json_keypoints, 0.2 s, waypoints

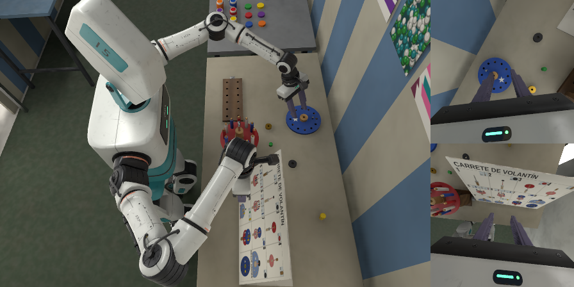R 379 -249 315, 0 0 -100, -8 -100 0, 48. L 658 163 127, 28 -20 -94, -80 -59 -11, 48. Base. Camera 358 -588 1226, -5 49 -87, 100 -4 -8
{"right": {"points": [378.7, -249.2, 434.5, 381.7, -215.5, 314.4, 376.4, -283.5, 314.6]}, "left": {"points": [623.8, 187.2, 239.2, 630.3, 143.2, 122.7, 684.7, 183.0, 130.5]}, "base": [0.0, 0.0, 0.000]}

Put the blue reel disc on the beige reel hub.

{"right": {"points": [378.8, -249.0, 434.8, 381.8, -215.3, 314.7, 376.5, -283.3, 314.9]}, "left": {"points": [641.3, 205.2, 212.6, 655.5, 154.9, 99.4, 703.3, 202.7, 104.5]}}
